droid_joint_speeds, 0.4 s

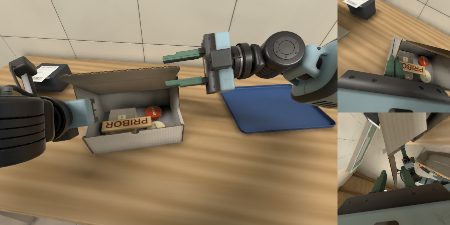R joints 116 56 -74 114 141 -29 83, 511 -67 1033, 16 98 -15, -70 1 -71, 40. L joints 145 41 -104 134 48 -83 100, 531 146 937, 78 -1 -62, 1 -100 2, 2. Torso joints 297. Base. Head -10 45. Camera 228 -14 1200, 70 -12 -71, -17 -98 0

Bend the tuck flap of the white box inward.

[0.00, 0.00, 0.00, 0.00, 0.00, 0.00, 0.00, 1.00, 0.01, 0.00, 0.01, -0.02, 0.03, 0.00, -0.03, 0.42, 0.000, 0.000, 0.000, 0.000, 0.00, 0.00]
